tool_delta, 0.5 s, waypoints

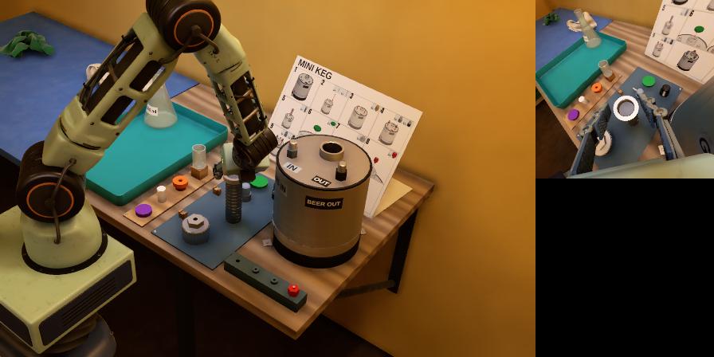R -39 872 1194, -16 73 66, 97 0 24, 63. Base. Camera 1813, 3 60 80, 100 -5 0

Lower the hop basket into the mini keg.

R500500500500500500483 B500500500
